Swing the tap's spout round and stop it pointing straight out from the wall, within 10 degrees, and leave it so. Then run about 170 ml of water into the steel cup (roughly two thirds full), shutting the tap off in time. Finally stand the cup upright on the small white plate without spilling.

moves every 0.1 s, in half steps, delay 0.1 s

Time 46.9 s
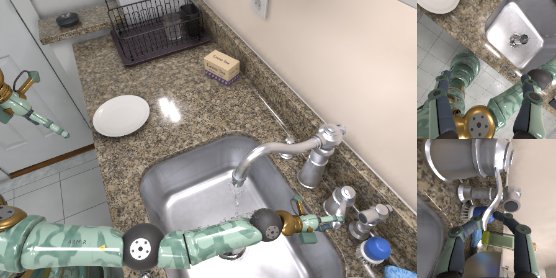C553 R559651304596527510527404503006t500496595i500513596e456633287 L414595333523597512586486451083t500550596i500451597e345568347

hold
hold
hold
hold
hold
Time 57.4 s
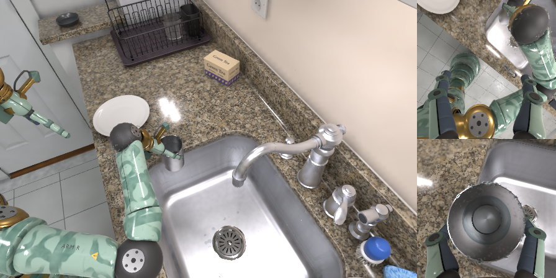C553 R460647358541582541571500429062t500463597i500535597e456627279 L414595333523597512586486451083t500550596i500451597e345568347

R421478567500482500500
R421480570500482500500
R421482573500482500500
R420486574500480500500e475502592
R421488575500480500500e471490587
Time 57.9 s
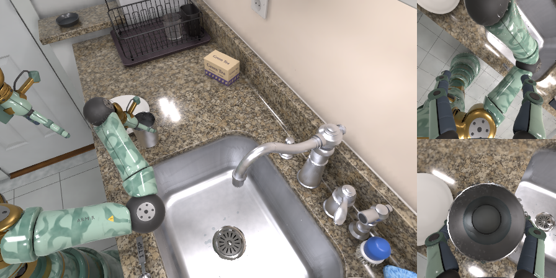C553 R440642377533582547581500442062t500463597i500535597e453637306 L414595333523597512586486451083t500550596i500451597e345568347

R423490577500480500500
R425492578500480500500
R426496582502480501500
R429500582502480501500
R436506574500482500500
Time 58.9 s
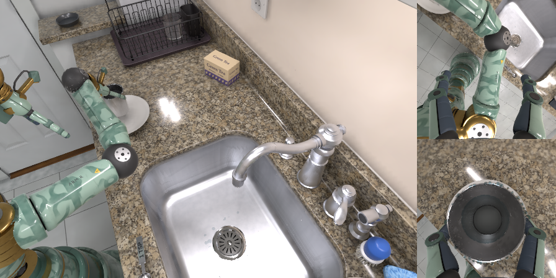C553 R411646411520581555594500467062t500463597i500535597e433635339 L414595333523597512586486451083t500550596i500451597e346568346

R497510497
hold
hold
hold
R498504499
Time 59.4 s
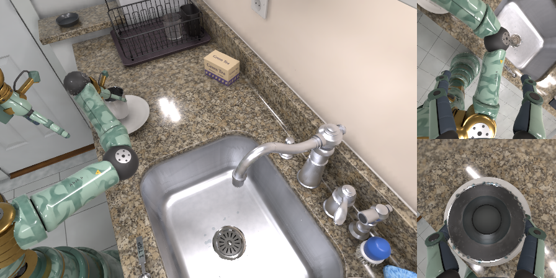C553 R411648411520581555594500466062t500463597i500535597e433636338 L414595333523597512586486451083t500550596i500451597e346568346

R498512499
R497518497
R497518497
R497514497
R497508497
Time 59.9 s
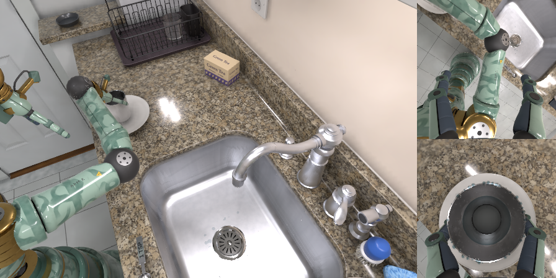C553 R411652411520581555594500466062t500463597i500535597e433638337 L414595333523597512586486451083t500550596i500451597e346568346

hold
R498500499
hold
hold
R497500497t500515500i500474497
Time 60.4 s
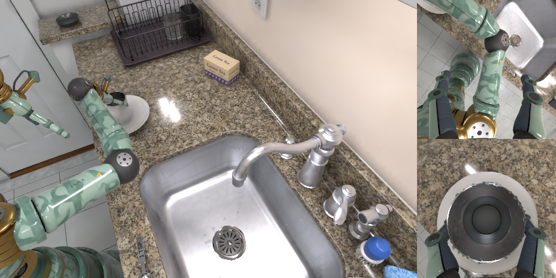C553 R411653411520581555594500466062t500463596i500535597e433639337 L414595333523597512586486451083t500550596i500451597e346568346

R497502497t500506500i500490500
Rt500499500i500501500
R498496499t500498500i500503500
R498484493t500496500i500505500
R493466484t500489500i500513500
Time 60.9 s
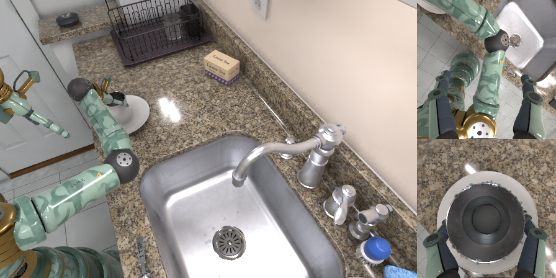C553 R411653411520582554594500466067t500460596i500538597e433639337 L414595333523597512586486451083t500550596i500451597e346568346

R488440473t500489500i500511500
R485420465t500493500
R483412461t500499500e510448503
R483414461t500502500e518430497
R487432469t500502500e514436496
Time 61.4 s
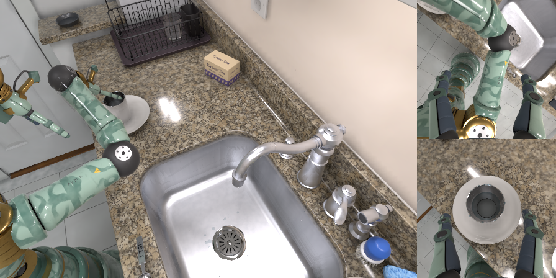C553 R408636403520581555594500467083t500449596i500549597e436631338 L414595333523597512586486451083t500550596i500451597e346568346

R491454480e509454495
R493476489e507474495
Re500494500
hold
hold
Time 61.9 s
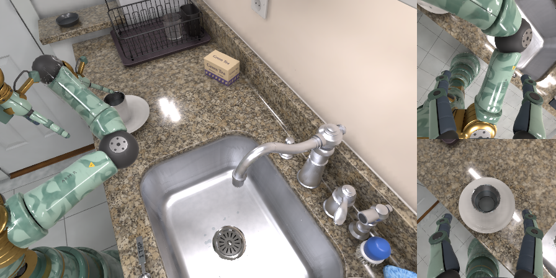C553 R406627400520582555594500466083t500450596i500549597e438620337 L414595333523597512586486451083t500550596i500451597e346568346

hold
hold
hold
hold
hold
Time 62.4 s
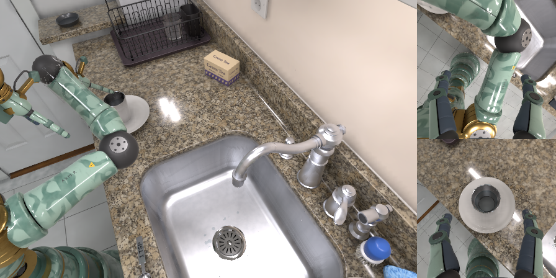C553 R406628400520582555594500466083t500450596i500549597e438620337 L414595333523597512586486451083t500550596i500451597e346568346

hold
hold
hold
hold
hold
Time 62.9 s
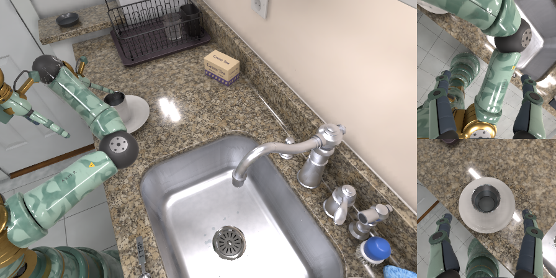C553 R406628400520582555594500466083t500450596i500549597e438620337 L414595333523597512586486451083t500550596i500451597e346568346

hold
hold
hold
hold
hold
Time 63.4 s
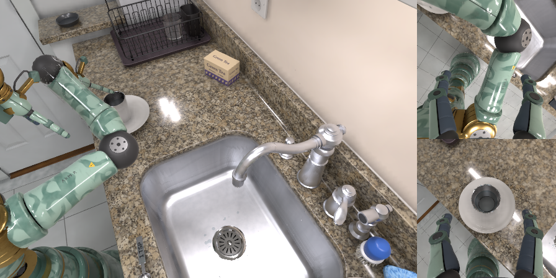C553 R406628400520581555594500466083t500450596i500549597e438620337 L414595333523597512586486451083t500550596i500451597e346568346

done
